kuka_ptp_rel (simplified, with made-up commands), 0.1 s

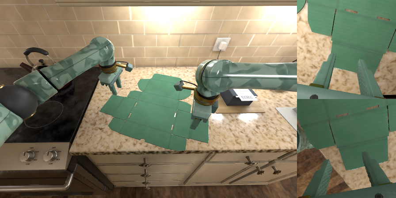R joints 99 43 -101 119 115 -98 34, 411 -173 113, 5 -2 -100, 95 -32 6, 54. L joints 78 22 -68 69 105 -113 -30, 594 154 104, 11 -5 -99, -94 33 -11, 37. Torso joints 387. Base. Head 0 46. Camera 131 0 511, 70 0 -72, 0 -100 0

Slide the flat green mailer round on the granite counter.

R: PTP_REL {A1 -2.06, A2 0.18, A3 0.35, A4 -3.48, A5 -2.72, A6 1.16, A7 -3.62}
R: GRIP(36.2)
L: PTP_REL {A1 -1.27, A2 -1.78, A3 0.69, A4 -3.61, A5 -5.14, A6 5.49, A7 -3.93}
L: GRIP(16.8)
